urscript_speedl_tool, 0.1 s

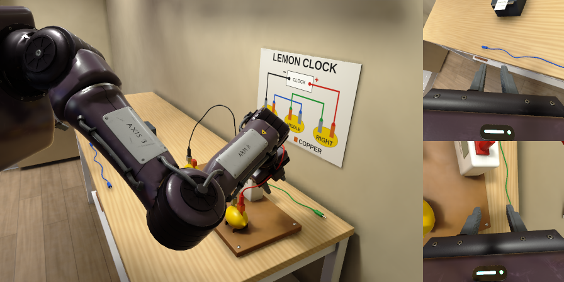R 180 448 739, 35 83 43, 76 -52 39, 46. L -546 383 1038, 15 63 76, 65 52 -56, 25. Base. Camera 574, 0 40 92, 100 0 0

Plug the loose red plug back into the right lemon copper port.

speedl(in_tool([-0.225, 0.104, 0.127, 0.14, -0.38, -0.51]), a=5) # right
rq_move(148) # right
speedl(in_tool([0.000, 0.000, 0.000, 0.00, 0.00, 0.00]), a=5) # left
rq_move(196) # left
set_base([0.000, 0.000, 0.00])
